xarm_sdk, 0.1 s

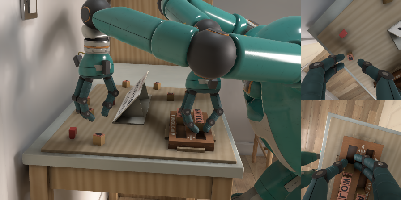R 345 189 50, 3 17 -98, 99 13 6, 14, tips 0 -16 145, 12 15 147, -12 15 147. L 606 197 89, 0 0 -100, -78 -63 0, 31, tips 0 25 146, 12 -23 146, -12 -23 146. Base. Camera 559 1097 382, -9 -96 -28, -100 8 3
right.set_servo_cartesian([344.9, 189.3, 49.9, 176.8, -9.5, 98.0])
right.set_gripper_position(95)
right.move_thumb(0.0, -16.1, 145.1)
right.move_index(11.5, 15.1, 146.7)
right.move_middle(-11.5, 14.9, 147.0)
left.set_servo_cartesian([605.5, 196.5, 88.9, -179.7, -0.1, -51.0])
left.set_gripper_position(208)
left.move_thumb(0.0, 24.7, 146.0)
left.move_index(11.5, -23.1, 146.2)
left.move_middle(-11.5, -23.4, 146.4)
base.move(0.0, 0.0, 0.0)

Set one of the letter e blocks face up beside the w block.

right.set_servo_cartesian([344.0, 185.5, 50.1, 174.6, -15.5, 98.0])
right.set_gripper_position(96)
right.move_thumb(0.0, -16.4, 145.2)
right.move_index(11.5, 14.9, 146.8)
left.set_gripper_position(213)
left.move_thumb(0.0, 24.8, 146.0)
left.move_index(11.5, -23.2, 146.2)
left.move_middle(-11.5, -23.1, 146.3)
base.move(-0.1, 0.1, 0.0)
